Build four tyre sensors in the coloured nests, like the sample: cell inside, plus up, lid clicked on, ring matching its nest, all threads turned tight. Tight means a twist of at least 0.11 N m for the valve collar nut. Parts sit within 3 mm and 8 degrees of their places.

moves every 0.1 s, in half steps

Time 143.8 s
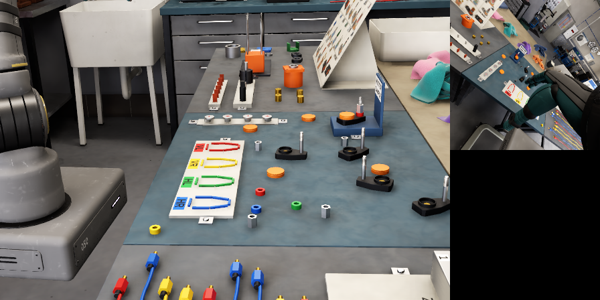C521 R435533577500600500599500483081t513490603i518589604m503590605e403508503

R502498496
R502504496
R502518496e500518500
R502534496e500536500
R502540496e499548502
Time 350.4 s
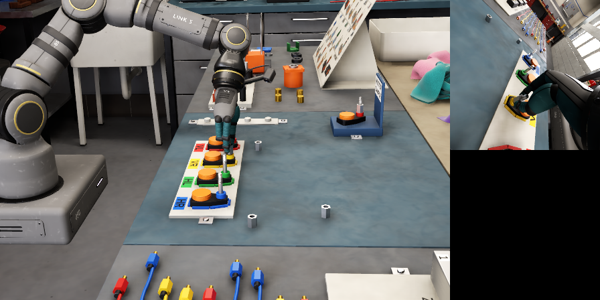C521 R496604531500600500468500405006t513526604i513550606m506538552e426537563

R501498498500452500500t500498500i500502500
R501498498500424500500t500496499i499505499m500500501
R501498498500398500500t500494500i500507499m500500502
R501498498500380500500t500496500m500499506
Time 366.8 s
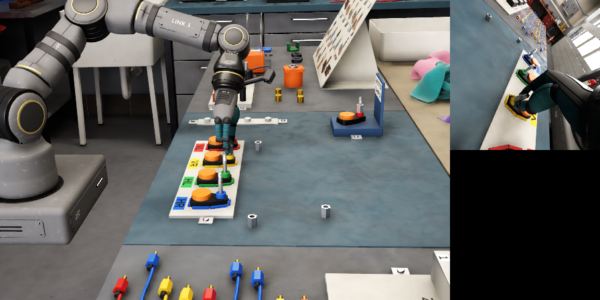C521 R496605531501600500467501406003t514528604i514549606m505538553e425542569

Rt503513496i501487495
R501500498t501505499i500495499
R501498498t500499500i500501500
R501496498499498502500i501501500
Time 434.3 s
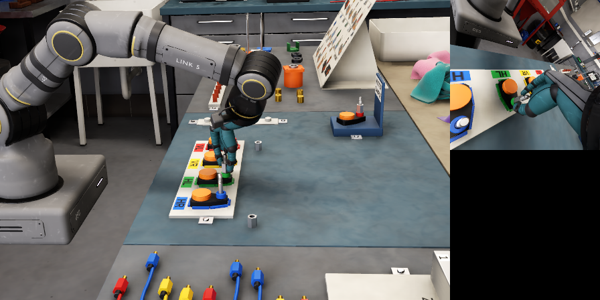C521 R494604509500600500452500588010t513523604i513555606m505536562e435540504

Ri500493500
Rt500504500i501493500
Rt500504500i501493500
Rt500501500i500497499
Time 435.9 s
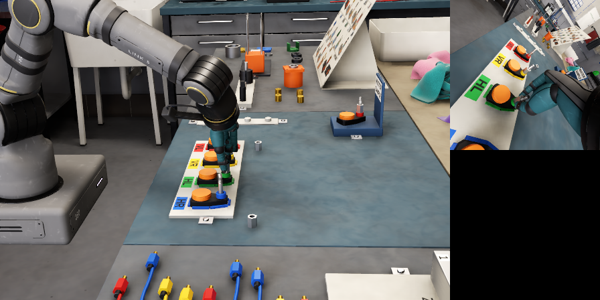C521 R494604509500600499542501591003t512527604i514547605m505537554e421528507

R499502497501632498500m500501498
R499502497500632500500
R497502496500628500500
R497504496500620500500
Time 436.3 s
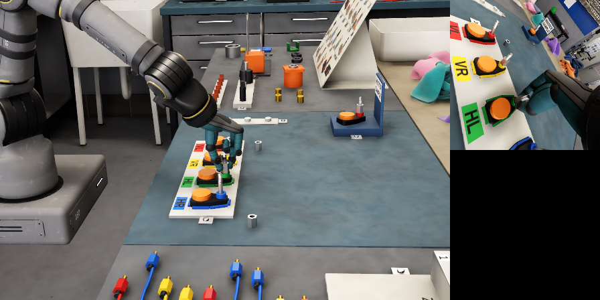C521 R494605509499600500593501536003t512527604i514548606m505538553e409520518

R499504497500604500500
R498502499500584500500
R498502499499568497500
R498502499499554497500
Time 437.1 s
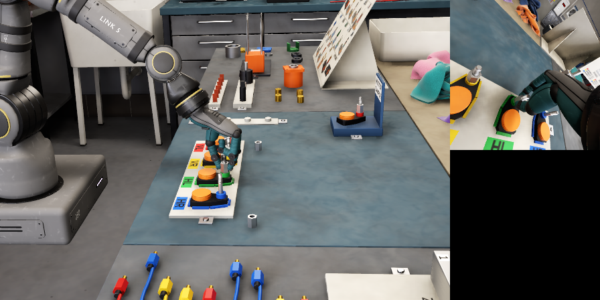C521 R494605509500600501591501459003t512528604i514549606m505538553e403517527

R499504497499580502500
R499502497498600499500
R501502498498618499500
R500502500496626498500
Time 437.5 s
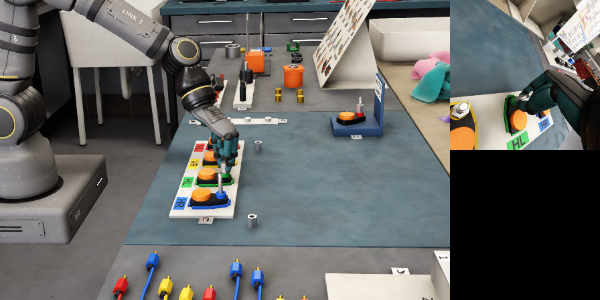C521 R494605509500600501552501415003t513527604i514548606m505538553e408519528

R500502500497630501500
R500502500497630501500
R500504500499632502500
R499504502499632502500
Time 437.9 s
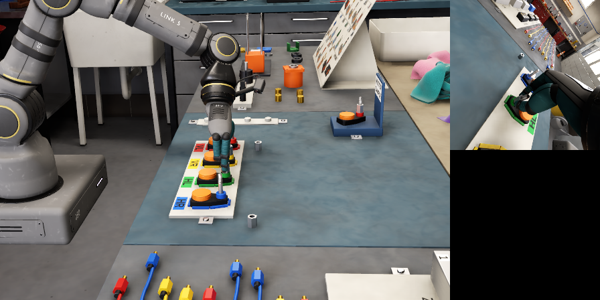C521 R494604508501600500478501402003t513527604i514548606m505538553e423525529

R499504502499630502500
R499504502499626502500
R501502503501614503500
R501502503501594503500e553552479
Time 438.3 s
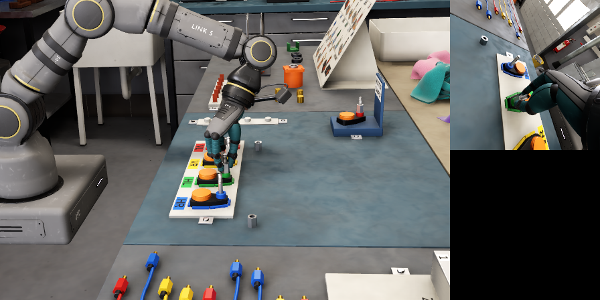C521 R494604509501600500419501441003t513527604i514548606m505538553e437535529

R502502501501564503500
R500502500501534503500
hold
R500502500500504500500
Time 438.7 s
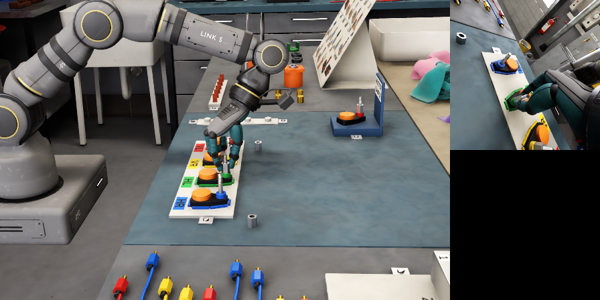C521 R494604509500600500408500460003t514527604i514548606m505538553e441539526

hold
hold
R500500500t502512496i502487495
R500498500t501504499i501496499
R500498500500498500500t500499500i500501500
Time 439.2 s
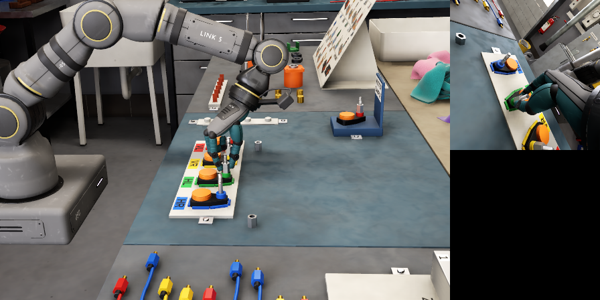C521 R494604509500600500408500460004t514527604i513548606m505538553e441539526

R500498500500492500500t500499500i500501500
R501500498500476500500t500498500i500502500
R501500498500454500500t500498500i500502500
R501500498500424500500t500495500i499507500m500500501
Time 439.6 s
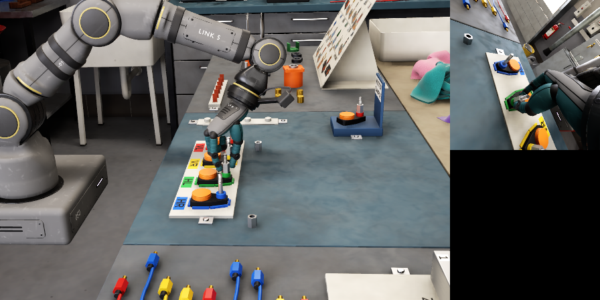C521 R494604509500600500414500449008t514524605i514551606m505538553e439537527

R500498500500400500500t499495500i499507499m500501503
R498498499499382502500t499497500m500500504
R499498497499374502500m500499507
R501498498500372500500t500501500
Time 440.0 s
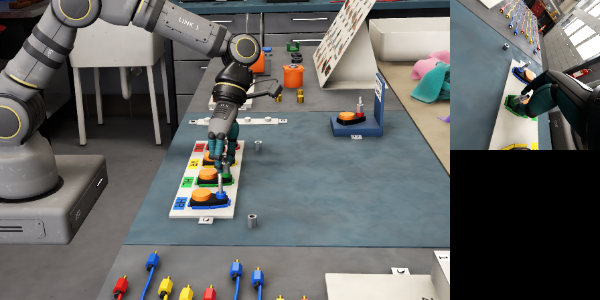C521 R494604509500600500462500408015t513520605i513558605m505538557e429528529

R501498498500370500500m500500503
R500498500500370500500m500500502
R500498500500370500500
R500498500500372500500
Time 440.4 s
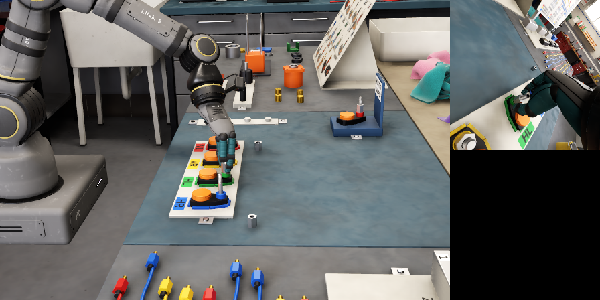C521 R494604509499600500537500407014t513521605i513558605m505537561e413520529

R500498500501376498500m500500501
R500500500501392498500
R503498499501410498500
R504498497501428498500
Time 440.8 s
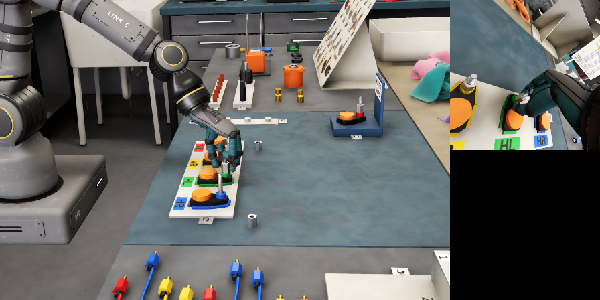C521 R493605509499600500587501450014t513521605i513558605m505537562e403518528

R504498495501442498500
R504498495501450498500
R502498496500452500500
R503500499500448500500
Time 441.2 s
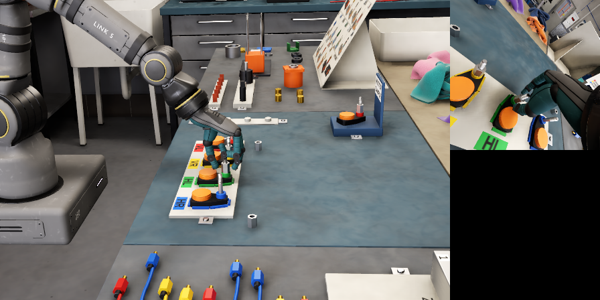C521 R494604509499600500598501481014t513521605i513558605m505537562e402517526

R502500501500440500500
R502500501500422500500
R504498500501402498500
R504498500501384498500
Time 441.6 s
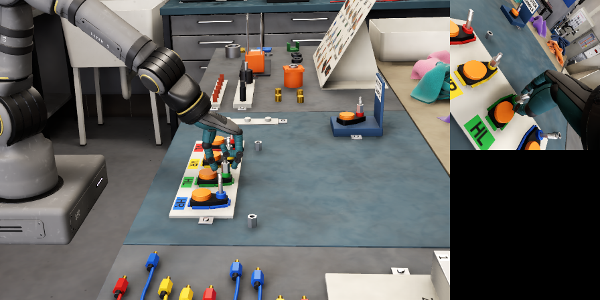C521 R494605509499600499597502523014t513521605i513558605m505537562e406518523

R504498500502374496500
R502498501501370498500
R500500500502370501500e572548430
R498500499502370501500
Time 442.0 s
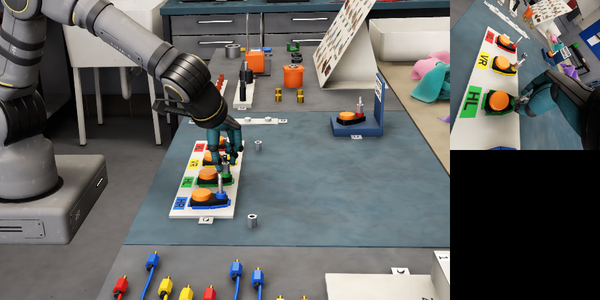C521 R494604509500600499555500583014t513521605i513558605m505537562e417524512

R499502497502370501500
R498502499500368500500
R498502499499370502500
R498500499499372502500
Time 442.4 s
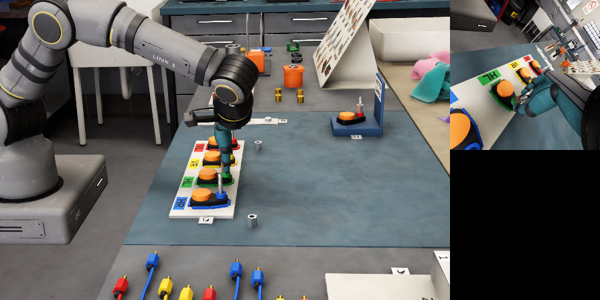C521 R494604509501600500480500598014t513521605i513558605m505537562e430535505

R498500499499380502500
R500500500499398502500
R499500502497420501500
R499500502497452501500
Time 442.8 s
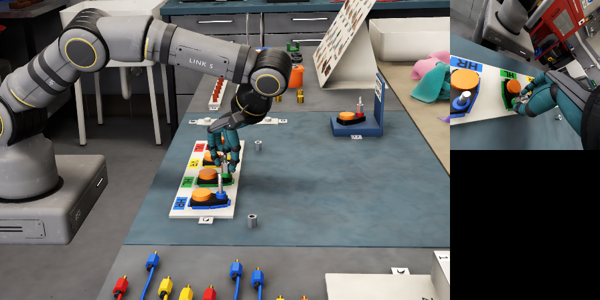C521 R494604509500600500426500567014t513521605i513558605m505537562e440544506

R499500502500476500500
hold
R500500500500498500500
hold
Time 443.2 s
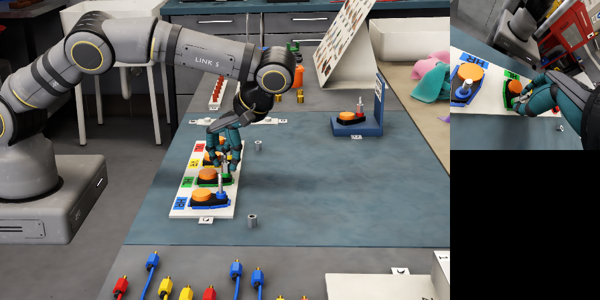C521 R494604509500600500419500559014t513521605i513558605m505537562e441545507

hold
Rt500505500i500496500
hold
Rt500505500i500496500
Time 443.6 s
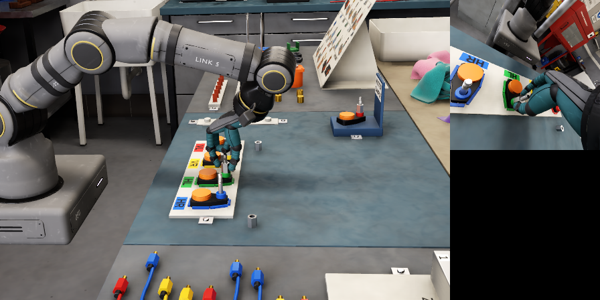C521 R494604509500600500419500559009t513524605i513556605m505537562e441545507

Rt500505500i500496500
Rt500505500i500496500
Rt499500500i501496500
Ri501496500
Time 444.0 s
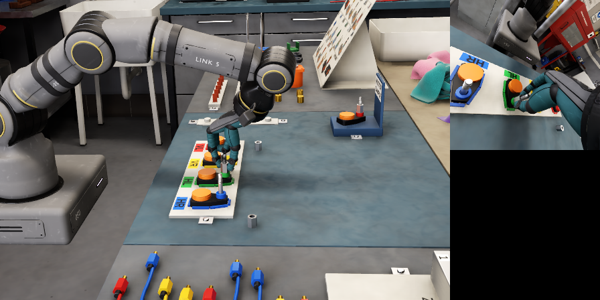C521 R494604509500600500419500559005t513527605i513551605m505537562e441545507

Rt500504499i500498500
Rt501512497i501493498m500500499
Rt502518494i502488495m500500497
R501500498500512500500t502518493i502486494
R501504498500532500500t502518494i502485494m500500497
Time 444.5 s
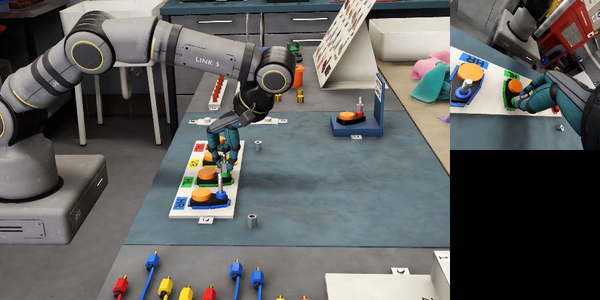C521 R494604509500600500420500560002t513529604i513550605m506537560e441545507

R499504497500560500500m500500497
R500504500500586500500
R500502500500608500500m500500497
R500502500500622500500
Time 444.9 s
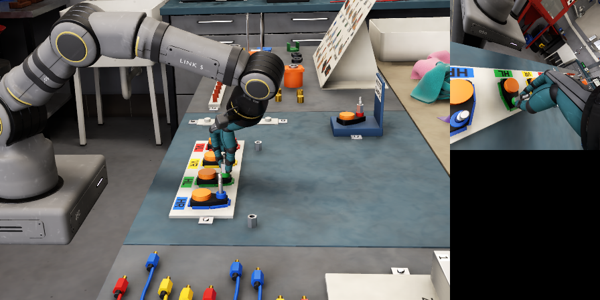C521 R494605509500600499454501589002t512529605i513550605m506537556e435540504

R501502498501628498500
R501502498501630498500m500500498
R503502499501630498500
R501502498502632501500
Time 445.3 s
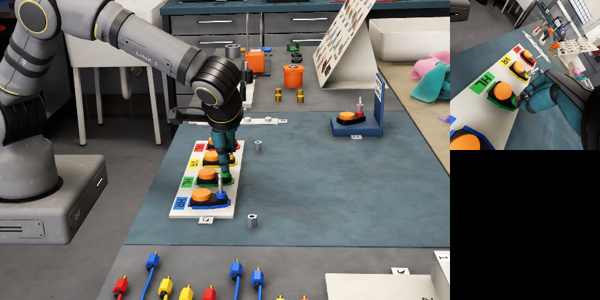C521 R494605509500600499527501596002t512529605i513550605m506537554e422528507

R501502498502630501500
R501502498501630498500
R501502498501628498500
R499502497498624499500
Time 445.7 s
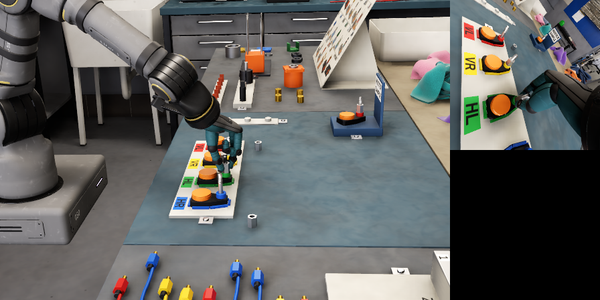C521 R494605509500600500587500550002t512529605i513550605m506537554e409520518

R499502497500610500500
R501502498498590499500
R500502500499570497500
R502502501499556497500
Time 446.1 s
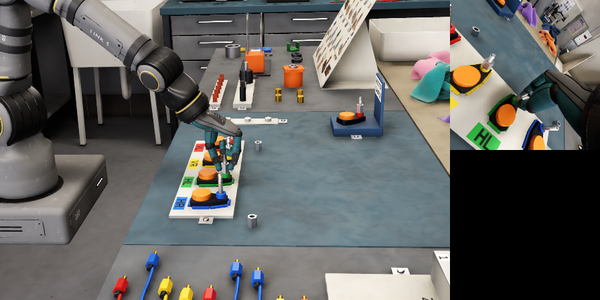C521 R494605509499600500600501493002t512530605i513551605m506537554e403518525

R502502501500548500500
R502502501500546500500
R503502499499550502500
R501502498499556502500t504517494m500501499
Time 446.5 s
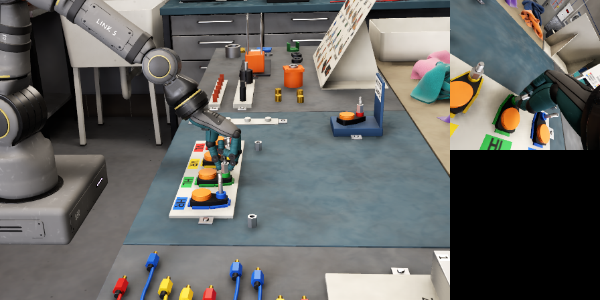C521 R494605509500600501594500465002t512530605i513551605m506537554e402517527

R501502498499570502500
R501502498497588501500
R501502498496594500500
R502502496496586500500
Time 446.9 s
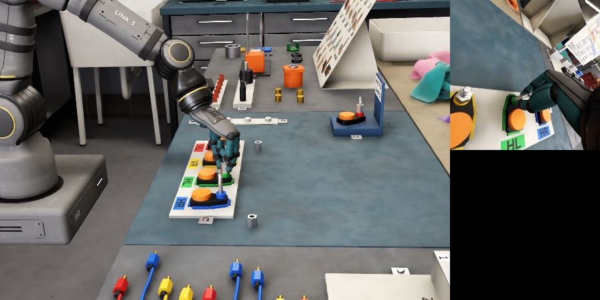C521 R494605509500600501568501427002t513530605i513551605m506538553e406518528

R501502498496564498500
hold
R501502498
hold
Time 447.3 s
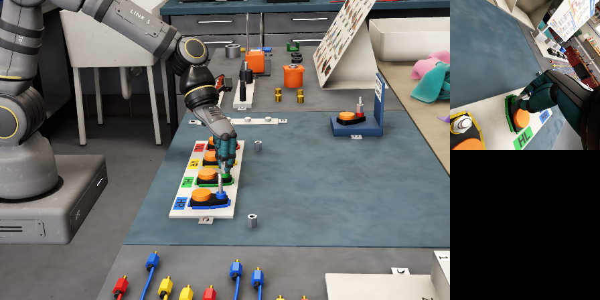C521 R494605509501600500545500411002t513530605i513551605m506538553e411519529

hold
R501502498499508502500t504520492i503481492
R501502498499514502500t505528486i505473486
R501502498499520502500t506529485i506472485
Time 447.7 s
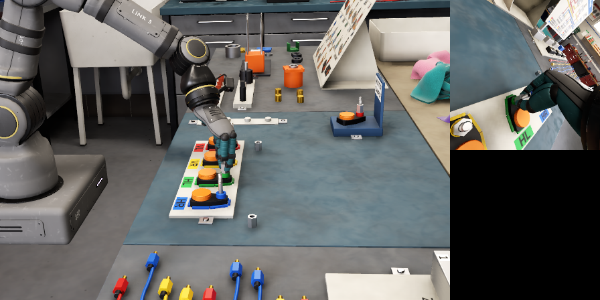C521 R494605509501600500541500409002t513530604i513550605m506538553e411520529

R501502498499522502500t506530485
R501502498499522502500
R501502498499522502500
R501502498499522502500
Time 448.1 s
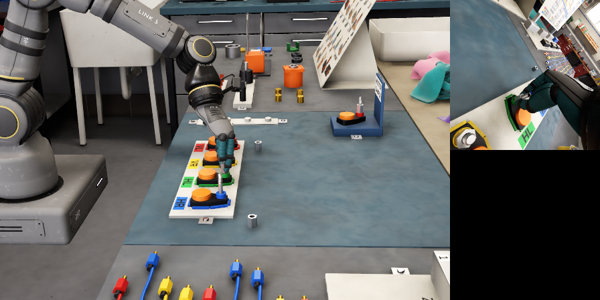C521 R494605509501600500529500404001t513530604i513550605m506538553e414521529

R501502498499522502500
R501502498499522502500
R501502498499522502500
R501502498499522502500
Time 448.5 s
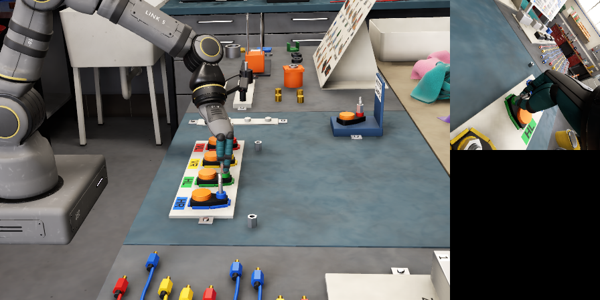C521 R494605509501600500516500401001t513530604i513550605m506538553e417522529

R501502498499520502500
R501502498499522502500
R501502498499522502500
R501502498499522502500
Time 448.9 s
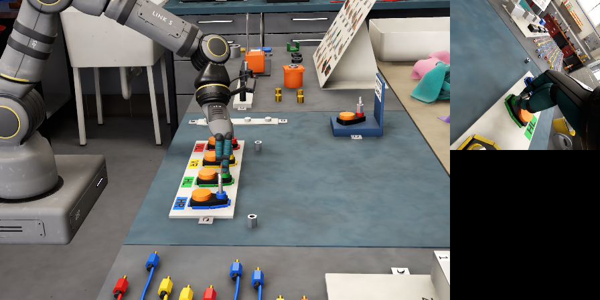C521 R494605509500600500504500400001t513530604i513550605m506538553e420523530

R501502498500522500500
R501502498500522500500
R499502497499522502500
R499502497499522502500
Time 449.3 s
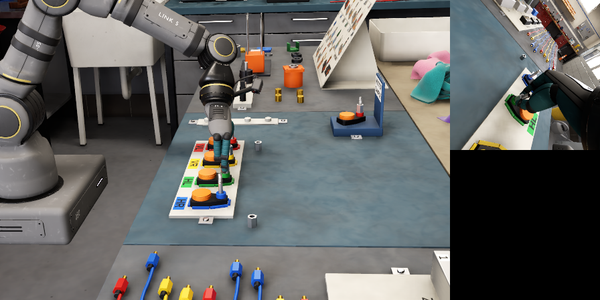C521 R494605509501600500491500400001t512530604i513550605m506538553e422524530

R499502497499522502500
R499502497499522502500
R501502498499522502500
R501502498499522502500
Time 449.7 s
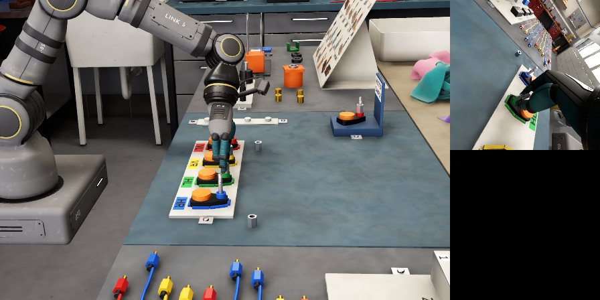C521 R494605509501600500478500402001t512530604i513550605m506538553e425526530

R499502497499522502500
R499502497499522502500
R498502499499520502500
R498502499500518500500
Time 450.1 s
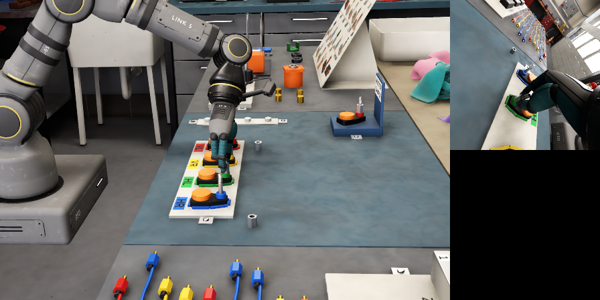C521 R494605509500600499466500406001t510530604i514550605m506538553e428528530

R498502499502514501500t509530485
R498502499501512503500
R498502499499512502500
R498502499499512502500
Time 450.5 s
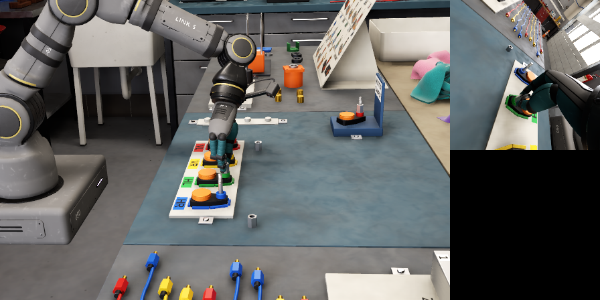C521 R494605509501600500458500409001t511530604i514550605m506538553e429529530

R498502499499510502500
R498502499499510502500t510530485
R498502499499510502500
R498502499502510501500
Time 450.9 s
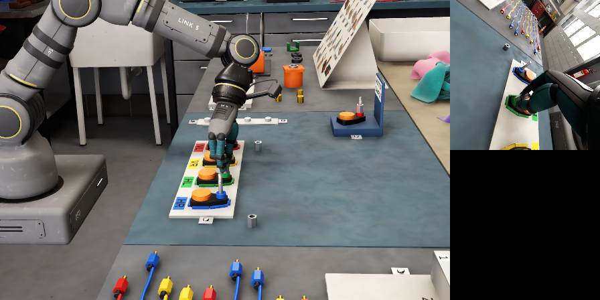C521 R494605509501600499453500412001t511530604i514550605m506538553e431529530

R498502499502510501500
R498502499499512502500
R498502499499512502500
R498502499499510502500
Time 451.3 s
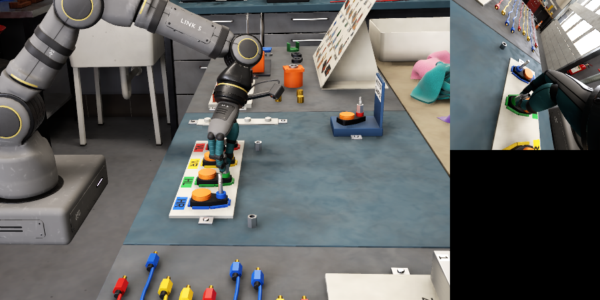C521 R494605509501600500447500415001t511530604i514550605m506538553e432530530

R499502497501510503500t510530484i505473486
R499502497499510502500
R498502499499512502500
R498502499499510502500
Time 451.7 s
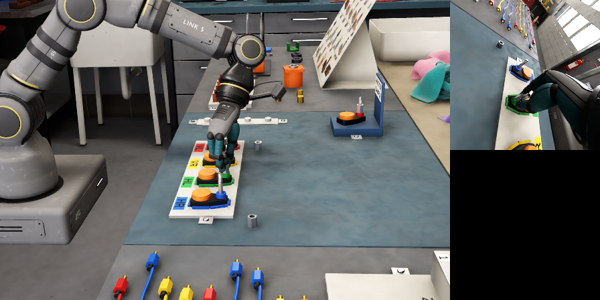C521 R494605509501600500442500418002t511530604i514550605m506538553e433531530

R498502499501510503500
R499502497502510501500
R499502497500512500500
R498502499500512500500t511530484i505473486
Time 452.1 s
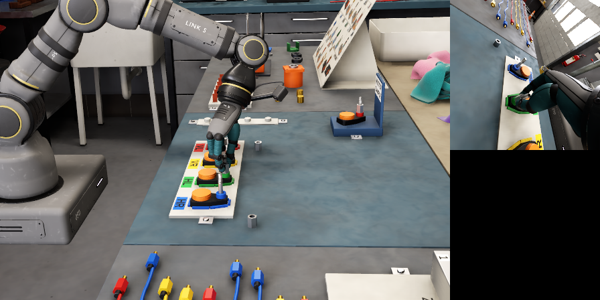C521 R494605509501600500437500422002t511530604i514550605m506538553e434532530

R498502499499512502500
R498502499499510502500
R498502499499510502500
R498502499501510503500
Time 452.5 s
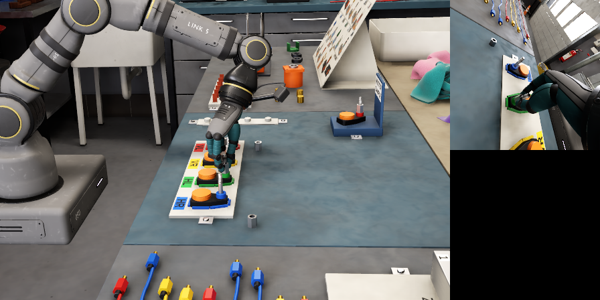C521 R494605509501600499433500426002t512530604i514550605m506538553e435533530

R498502499501510503500
R499502497501510503500
R498502499500510500500
R498502499500508500500
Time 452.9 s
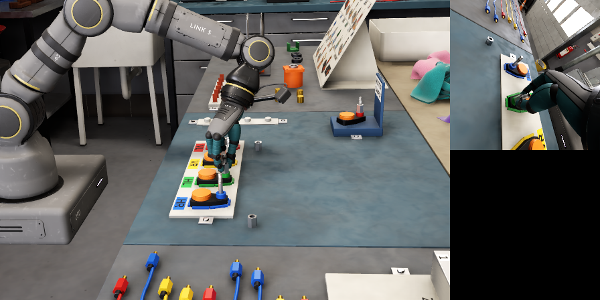C521 R494605509500600500428500430002t512530604i514550605m506538553e436534530

hold
hold
Rt512531484
hold
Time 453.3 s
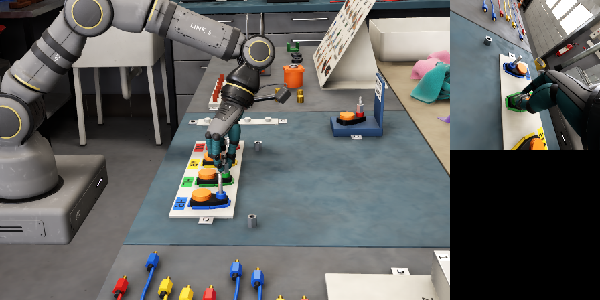C521 R494605509501600500427501432002t512530604i514550605m506538553e436534530

hold
hold
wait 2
Rt506517494i502486495
Rt499500500i500499500
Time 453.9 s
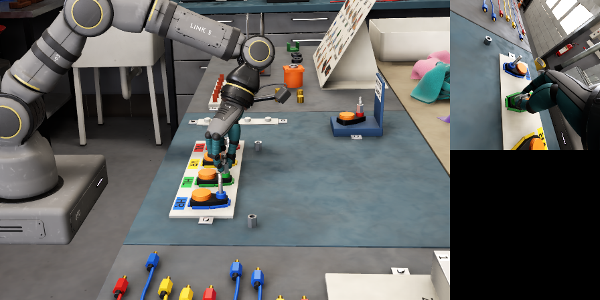C521 R494605509501600500427501432003t512529605i514550605m506538553e436534530

Rt500499500i500501500
Rt501499500i500502500
Rt501499500i500502500
Rt501498500i500502500
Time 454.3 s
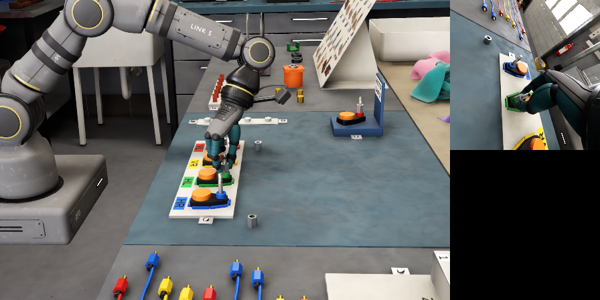C521 R494605509501600500427500432006t512527605i514553605m506538553e436534530

Rt501492499i500507500m500499503
Ri499506500m500498506
Rt500496500i499503500m500498506
Rm500500506
